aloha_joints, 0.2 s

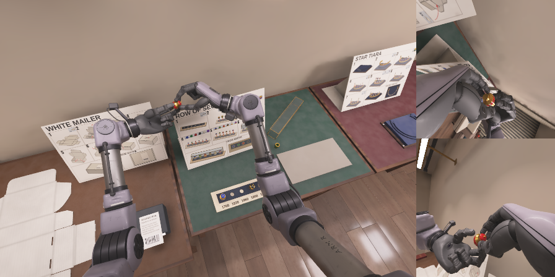R joints 32 3 83 82 -59 -25, 660 -57 377, 14 90 -42, 71 20 67, 12, tips 15 32 124, 22 61 126, 5 57 125, -12 43 56, -28 40 51. L joints 39 -7 70 68 -76 87, 659 -30 367, -1 -92 39, -46 35 82, 30, tips 15 -24 124, 22 -69 125, 5 -69 125, -11 -40 66, -27 -38 59. Torso joints 581. Base. Head -17 60. Camera 223 -20 877, 47 -15 -87, -30 -96 0
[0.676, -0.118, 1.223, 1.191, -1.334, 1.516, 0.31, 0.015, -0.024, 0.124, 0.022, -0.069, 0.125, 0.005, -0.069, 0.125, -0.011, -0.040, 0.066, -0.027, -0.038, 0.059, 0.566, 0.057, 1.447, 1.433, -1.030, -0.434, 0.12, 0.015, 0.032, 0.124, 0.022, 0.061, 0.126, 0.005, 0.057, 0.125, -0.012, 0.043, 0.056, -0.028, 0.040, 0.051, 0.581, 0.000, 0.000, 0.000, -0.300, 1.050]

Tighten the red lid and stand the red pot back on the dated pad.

[0.698, -0.115, 1.199, 1.188, -1.368, 1.559, 0.39, 0.015, -0.020, 0.124, 0.023, -0.074, 0.125, 0.005, -0.074, 0.125, -0.011, -0.040, 0.065, -0.027, -0.038, 0.059, 0.590, 0.073, 1.394, 1.517, -1.053, -0.543, 0.00, 0.017, 0.041, 0.122, 0.021, 0.054, 0.124, 0.005, 0.055, 0.124, -0.012, 0.043, 0.057, -0.028, 0.040, 0.052, 0.581, 0.000, 0.000, 0.000, -0.300, 1.051]
